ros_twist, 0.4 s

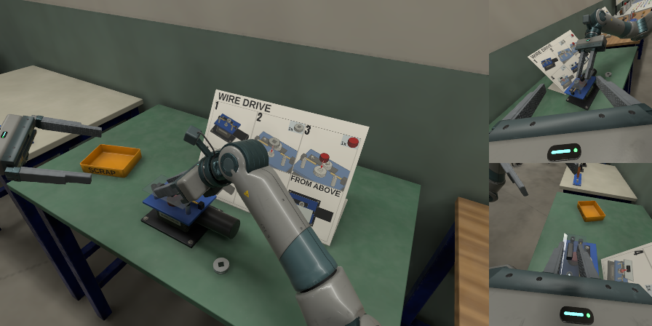R 621 -63 983, 26 76 -60, 95 -32 0, 32. L 597 90 1073, 40 -87 -30, -91 -35 -21, 128. Base. Camera 142 -337 1445, 79 15 -60, 19 -98 2

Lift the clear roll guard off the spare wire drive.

right_twist: {linear: {x: 0.001, y: 0.000, z: 0.021}, angular: {x: 0.00, y: 0.00, z: 0.00}}
right_gripper: {position: 0.000}
left_twist: {linear: {x: 0.001, y: -0.001, z: -0.001}, angular: {x: 0.01, y: 0.00, z: -0.01}}
left_gripper: {position: 0.128}
cmd_vel: {linear: {x: 0.000, y: 0.000}, angular: {z: 0.000}}
